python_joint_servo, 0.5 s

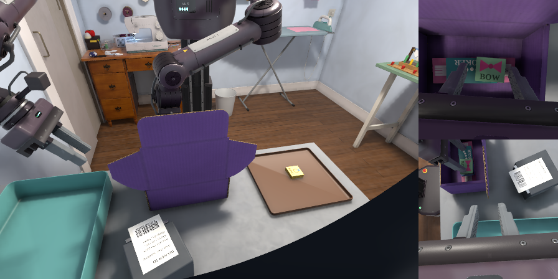R joints 97 30 -127 42 -60 63 -165, 625 -272 1059, -7 57 -82, 99 12 0, 30. L joints 74 -6 -105 65 -65 -33 -15, 523 -88 909, 42 4 -91, 9 -100 -1, 65. Torso joints 854. Base. Camera 1003 -33 1371, -79 8 -60, 9 100 1
right.servo_j([1.688, 0.526, -2.225, 0.727, -1.055, 1.101, -2.882])
right.gripper.move(0.030)
left.servo_j([1.294, -0.112, -1.839, 1.143, -1.139, -0.581, -0.259])
left.gripper.move(0.065)
torso.move(0.854)
base.move(0.000, 0.000, 0.000)

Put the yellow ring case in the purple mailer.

left.servo_j([1.381, 0.226, -1.780, 1.554, -1.241, -0.608, -0.176])
left.gripper.move(0.059)
